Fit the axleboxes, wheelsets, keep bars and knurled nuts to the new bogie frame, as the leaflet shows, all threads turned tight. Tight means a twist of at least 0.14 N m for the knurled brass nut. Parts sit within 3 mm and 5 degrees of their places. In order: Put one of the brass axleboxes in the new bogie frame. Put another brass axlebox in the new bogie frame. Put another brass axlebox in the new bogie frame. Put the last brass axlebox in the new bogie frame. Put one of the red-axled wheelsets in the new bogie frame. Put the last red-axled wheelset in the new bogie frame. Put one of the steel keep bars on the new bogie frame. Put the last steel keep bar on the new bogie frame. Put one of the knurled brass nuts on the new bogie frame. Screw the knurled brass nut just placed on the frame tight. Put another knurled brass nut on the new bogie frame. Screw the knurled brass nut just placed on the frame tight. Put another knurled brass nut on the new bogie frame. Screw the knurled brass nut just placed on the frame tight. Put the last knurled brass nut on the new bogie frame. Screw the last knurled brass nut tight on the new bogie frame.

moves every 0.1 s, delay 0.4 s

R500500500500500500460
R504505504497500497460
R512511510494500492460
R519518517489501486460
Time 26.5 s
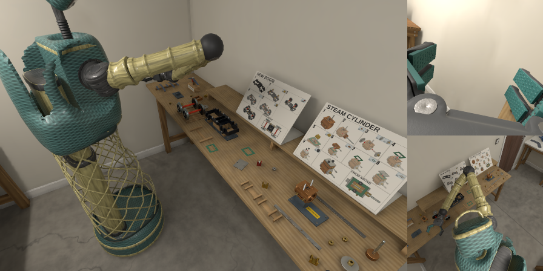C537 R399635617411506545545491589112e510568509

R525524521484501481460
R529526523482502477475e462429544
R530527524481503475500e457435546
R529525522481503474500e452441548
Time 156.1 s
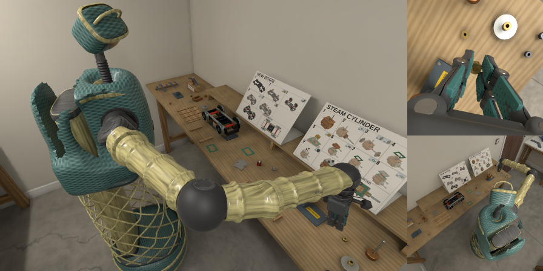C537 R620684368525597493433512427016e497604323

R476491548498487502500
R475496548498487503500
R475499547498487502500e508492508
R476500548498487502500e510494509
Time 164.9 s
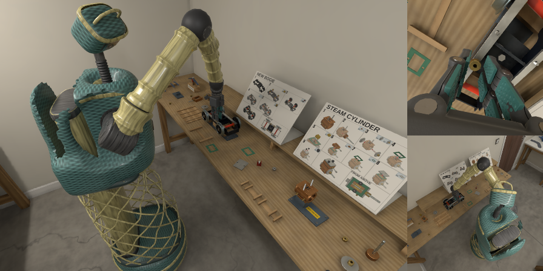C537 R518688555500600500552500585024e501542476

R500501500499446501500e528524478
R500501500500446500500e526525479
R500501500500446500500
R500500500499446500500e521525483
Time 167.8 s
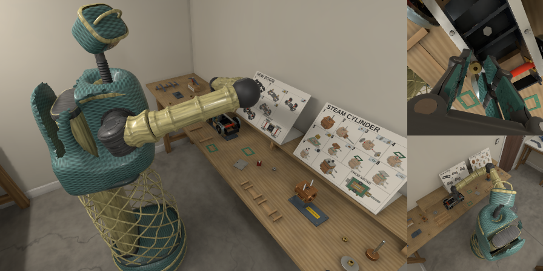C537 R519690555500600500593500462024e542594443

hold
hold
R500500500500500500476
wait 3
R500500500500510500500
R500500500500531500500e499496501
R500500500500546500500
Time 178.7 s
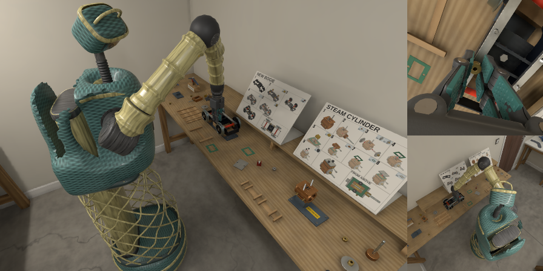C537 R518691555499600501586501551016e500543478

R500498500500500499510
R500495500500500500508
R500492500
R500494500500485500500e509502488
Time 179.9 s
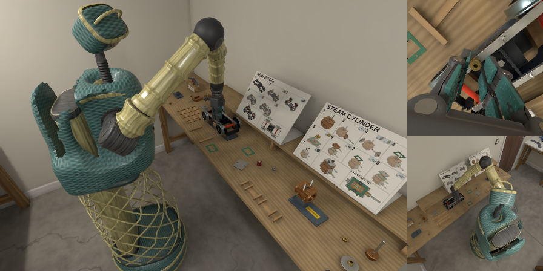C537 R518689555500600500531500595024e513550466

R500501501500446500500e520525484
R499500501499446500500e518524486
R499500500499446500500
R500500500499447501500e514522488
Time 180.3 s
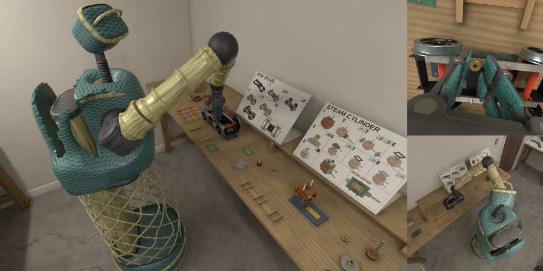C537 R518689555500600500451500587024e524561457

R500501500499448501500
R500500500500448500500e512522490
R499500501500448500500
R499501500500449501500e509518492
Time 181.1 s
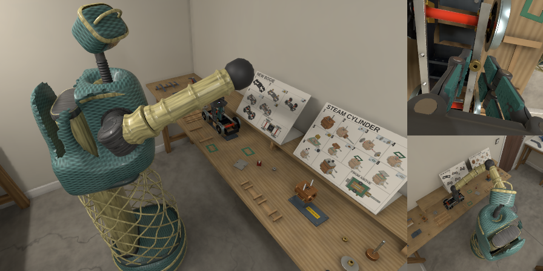C537 R519689555500600500417500445024e536580448

R499500500500449500500e506517495
R499500500499448500500
R500500500499448500500e504512497
R500500501500449501500
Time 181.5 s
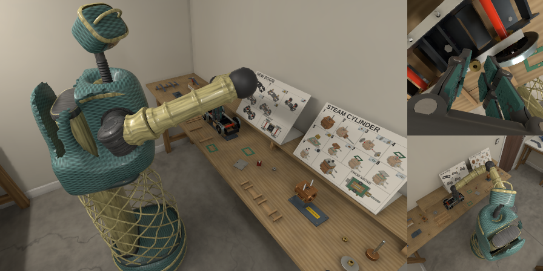C537 R519688555500600500481500402024e539587445

R500500500500450501500e504514497
R500500500500452500500
R499504500500468500500e503510498
R499506500500488500500
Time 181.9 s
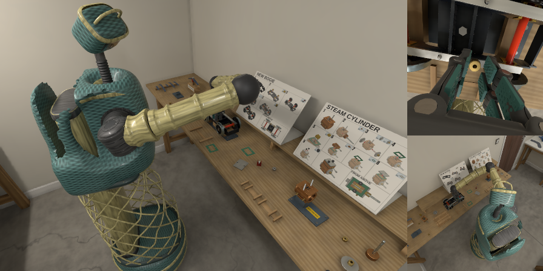C537 R518689555500600500557500418024e541593443

R500506500
R500503500500500500500
hold
hold
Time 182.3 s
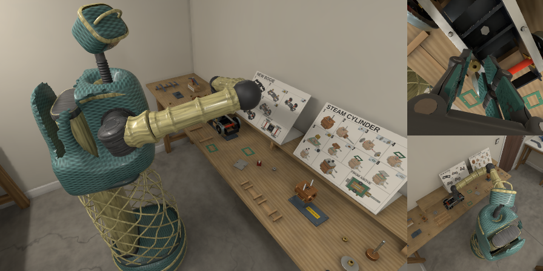C537 R519689555500600500592500462024e543597442

R500499501500500500476
hold
R500500500
hold
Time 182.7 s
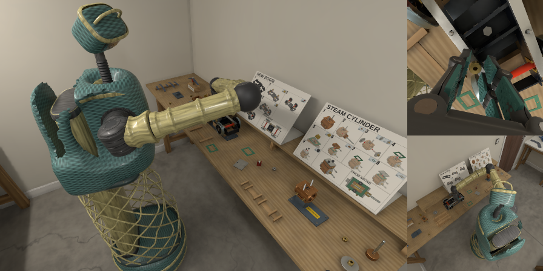C537 R519691555500600500593500462024e543598443

R500500500500501500500
R500500500500517500500e499497501
R500500500500537500500e498493502
R500500500500547499500e497490503
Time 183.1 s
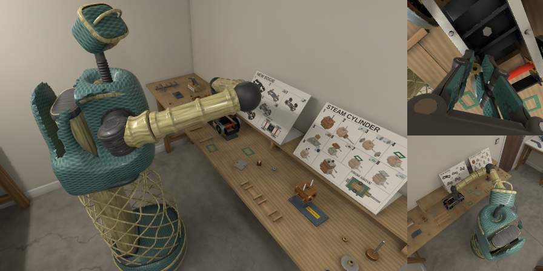C537 R519690555500600500593500462016e543597443

R500500500500549499500
R500500500500550499500e496488504
R499500500500551499500
R500500500500551499500e496487504
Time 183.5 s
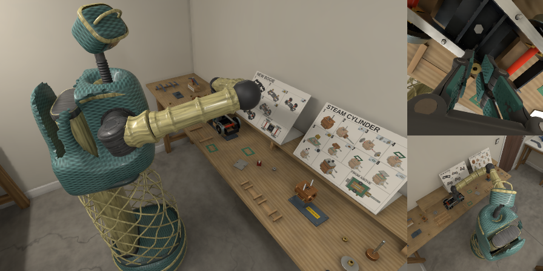C537 R519690555500600500565500424016e542595443

R499500500500551499500
R500500500500551499500e494485506
R500500500500552499500e494486505
R500500500501552499500
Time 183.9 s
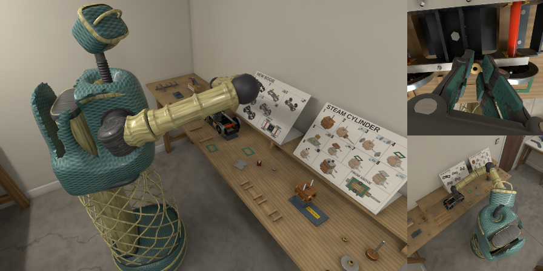C537 R519691555500600500493500400016e540589445

R499500501501551499500e492482507
R500500500500552499500e493485507
R500500500500552500500
R499500501500551500500e490481509
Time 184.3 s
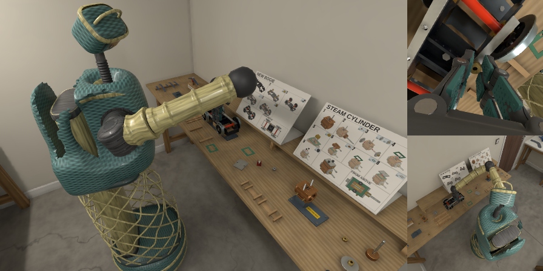C537 R519691555500600500424500435016e537582448

R499500501500551499500e489481511
R500500500500552499500
R499500501500553499500e485477512
R499500501500554499500
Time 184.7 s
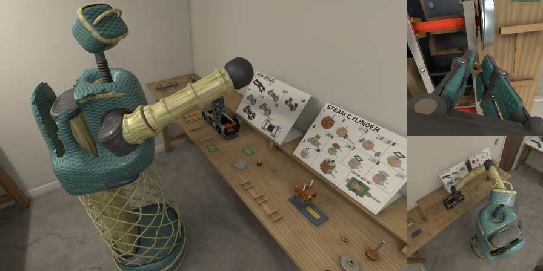C537 R518691555499600500400499508016e533575451

R500500501500554499500e482476515
R500500501500554499500e482477516
R500499501500554499500e479475518
R500499501500554499500e476475520
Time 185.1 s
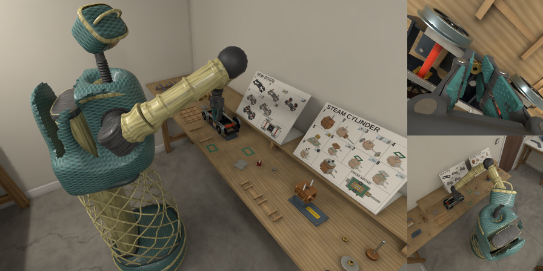C537 R518691555499600500438500578016e527565457

R500499501500554498500e473475522
R500499501500554498500
R500499500500554499500e469476524
R500499500500553499500
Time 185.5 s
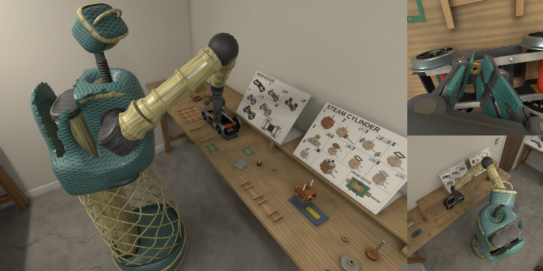C537 R518691555499600500516500599016e518555464

R500498500500535499500e478486517
R500498500500513499500
hold
hold
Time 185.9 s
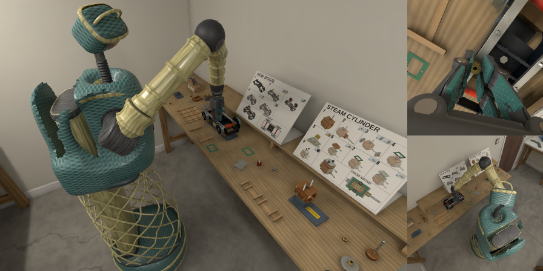C537 R518691555499600500584501555016e505546474

R500494500500500500510
R500491500500496500508
R500493500500476500500e513505485
R500499499499456500500e526516478
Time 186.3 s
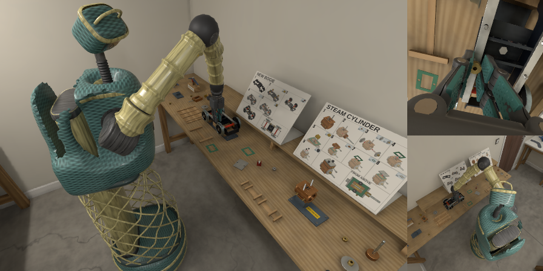C537 R518691555500600500590500544016e503545476

R501501499499448500500
R500501500499446501500e529523477
R499500501499446501500
R500500501500446500500e526525479
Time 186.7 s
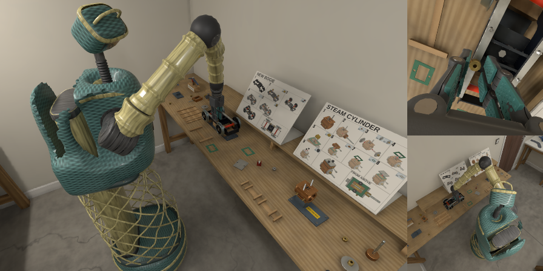C537 R518689555500600500569500573024e509547470

R500501500500446500500
R500501499499446501500e521525483
R499500500499446501500e520526484
R499500501500446500500e517525486
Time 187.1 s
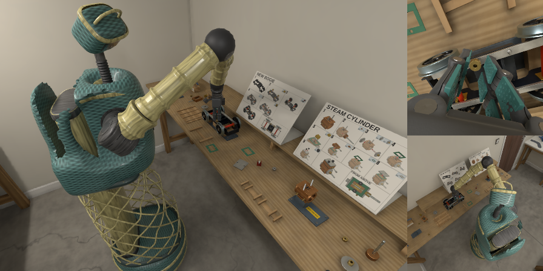C537 R518688555500600500492500600024e521557460

R499501500500447500500
R499501500499448501500e513521490
R500500500499449501500e513522490
R500501500500449500500e511521491
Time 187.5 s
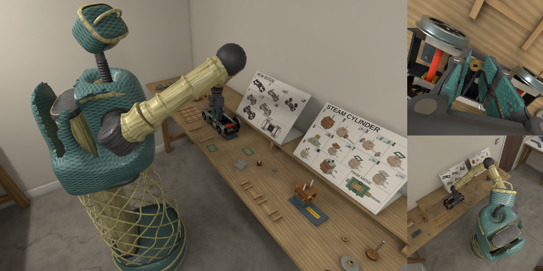C537 R518688555500600500421500561024e529568453

R500500500500448500500e510520492
R499499500499448500500
R499500500499449500500e507515494
R499501501500449501500e508519493
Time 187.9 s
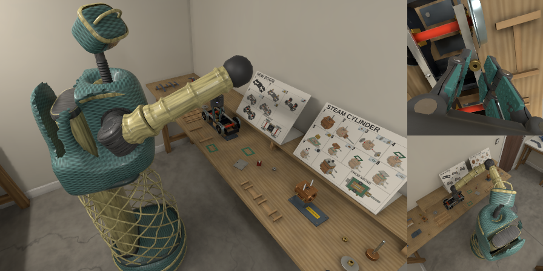C537 R519689555500600500401500486024e535577449

R500501500500449501500e507518494
R501500500500449500500e506515495
R499500500500448500500e505514496
R499500500499448500500e505514496
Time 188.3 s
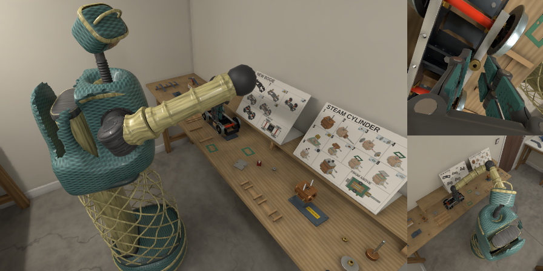C537 R518689555500600500441500419024e538585446

R500500500499449500500
R501500500499450501500e504512497
R500500500500451501500e504514496
R499500500500451500500e503511497
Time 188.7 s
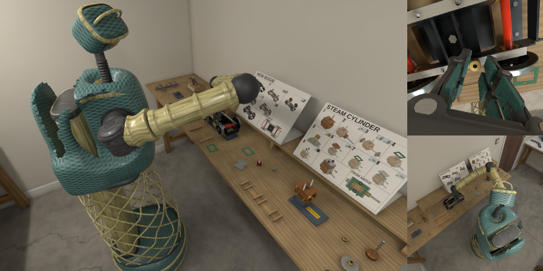C537 R518689555500600500517500401024e541591444

R500500500500454500500e503511497
R499504501500472500500
R500507500500490500500
R500505500
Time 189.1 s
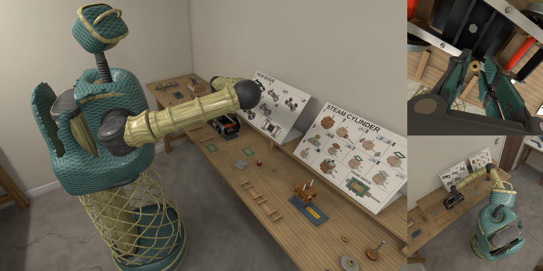C537 R519689555500600500580500440024e542596442

hold
hold
R499500500500501500476
hold
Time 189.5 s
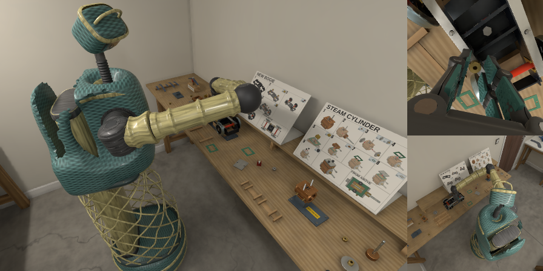C537 R519691555500600500593500463024e543599442

hold
R500499500
R500499500500503500500
R500499500500521500500e499496502
R500499500500540500500e498493502
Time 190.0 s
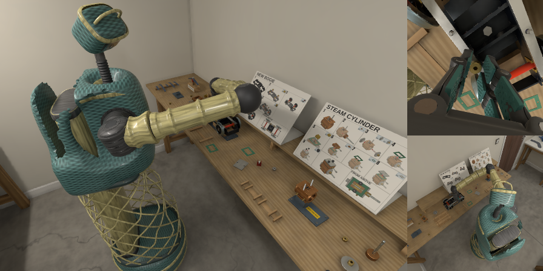C537 R519691555500600500593500462016e543599442

R500499500500548500500
R500499500500549499500e497489503
R499499500500550499500
R500499500500551499500e496487503
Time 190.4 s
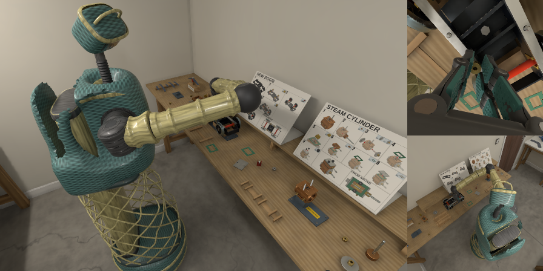C537 R519691555500600500582500442016e543597443

R500499500500551499500
R500499500501551499500e496488503
R499499500501552499500
R500499500500552499500e494484505
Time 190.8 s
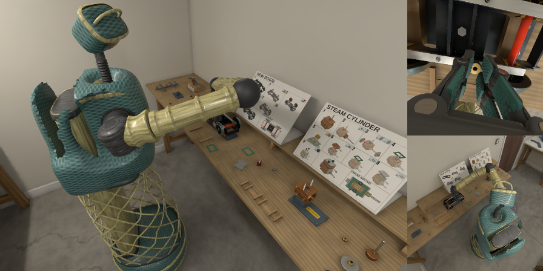C537 R519691555500600500519500402016e541592444

R499499501500551499500e494486506
R500499500500551499500
R500499500501552500500e492482507
R499499501500552499500e493485507
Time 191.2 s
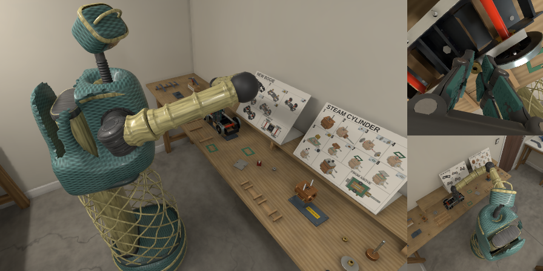C537 R519691555500600500443500418016e539586446

R499499501500552499500
R499499501501552499500e489479509
R499499500501552499500
R500499501500551500500e488480510
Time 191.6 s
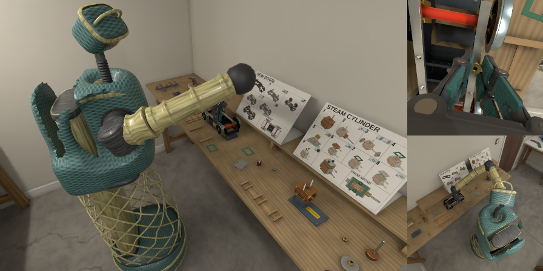C537 R519691555500600500402500483016e536580449

R500499501500551500500e488481511
R499499501500553499500e485478513
R499499501500554499500
R499499501501555499500e480475516
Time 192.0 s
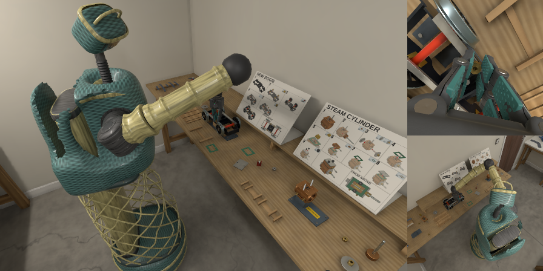C537 R518691555500600500419500558016e531571453

R500498500501553499500
R500498501500534500500
R500498501500512500500
R500498500
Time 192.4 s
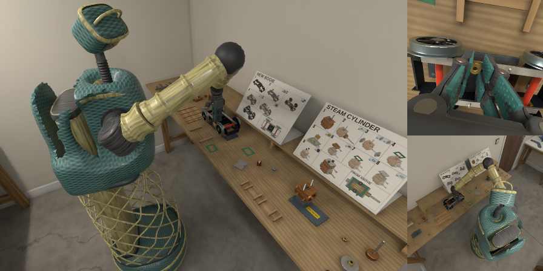C537 R518691555500600500486500599016e523561460

R500498500500501500500
Re501501499
hold
R500499500500502500500
